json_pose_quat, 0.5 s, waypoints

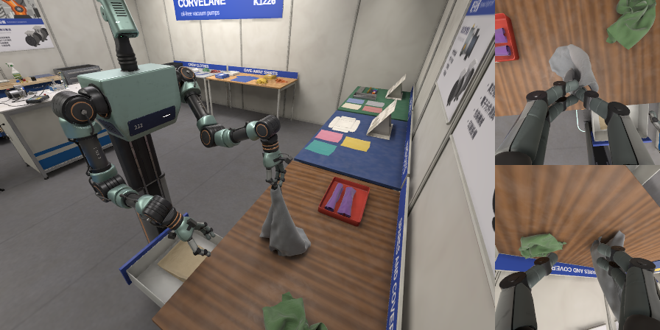R 526 -160 1022, 51 36 -78, -58 82 0, 59, tips 0 -39 146, 12 38 147, -12 37 147. L 654 123 1174, 21 0 -98, -14 -99 -3, 0, tips 0 6 144, 12 -6 146, -12 -5 145. Base. Camera 950 -513 1716, -47 69 -55, 83 56 -2
{"right": {"position": [0.526, -0.160, 1.022], "rotation": [0.313, -0.285, 0.900, 0.099], "gripper": 0.059, "thumb": [0.000, -0.039, 0.146], "index": [0.012, 0.038, 0.147], "middle": [-0.012, 0.037, 0.147]}, "left": {"position": [0.654, 0.123, 1.174], "rotation": [0.007, -0.992, 0.069, -0.108], "gripper": 0.000, "thumb": [0.000, 0.006, 0.144], "index": [0.012, -0.006, 0.146], "middle": [-0.012, -0.005, 0.145]}, "base": [0.000, 0.000, 0.000]}

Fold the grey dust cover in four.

{"right": {"position": [0.525, -0.160, 1.022], "middle": [-0.012, 0.038, 0.147]}, "left": {"position": [0.654, 0.124, 1.175], "thumb": [0.000, -0.017, 0.130], "index": [0.012, 0.012, 0.136], "middle": [-0.012, 0.010, 0.137]}}
